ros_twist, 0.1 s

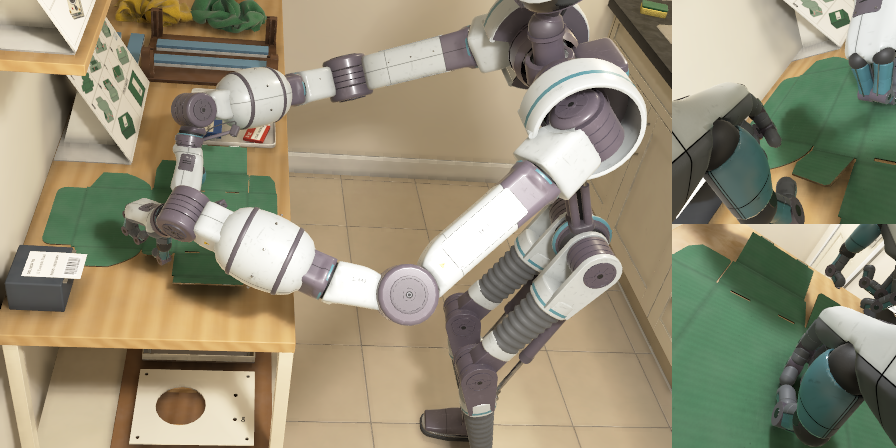R 826 -10 5, 0 0 -100, 18 98 0, 0, tips 24 46 134, 28 65 136, 8 54 93. L 907 180 66, 11 -16 -98, -70 69 -19, 26, tips 24 -26 133, 25 -90 135, 8 -54 93. Base. Camera 722 1582 1246, -12 -78 -61, -99 7 11

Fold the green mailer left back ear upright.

right_twist: {linear: {x: 0.001, y: -0.003, z: -0.060}, angular: {x: 0.00, y: 0.00, z: 0.00}}
right_gripper: {position: 0.000}
right_thumb: {thumb_x: 0.000, thumb_y: 0.015, thumb_z: -0.004}
right_index: {index_x: 0.000, index_y: 0.000, index_z: 0.000}
right_middle: {middle_x: 0.000, middle_y: 0.000, middle_z: 0.000}
left_twist: {linear: {x: 0.000, y: 0.000, z: 0.000}, angular: {x: 0.00, y: 0.00, z: 0.00}}
left_gripper: {position: 0.026}
left_thumb: {thumb_x: 0.000, thumb_y: 0.000, thumb_z: 0.000}
left_index: {index_x: 0.000, index_y: 0.000, index_z: 0.000}
left_middle: {middle_x: 0.000, middle_y: 0.000, middle_z: 0.000}
cmd_vel: {linear: {x: 0.000, y: 0.000}, angular: {z: 0.00}}
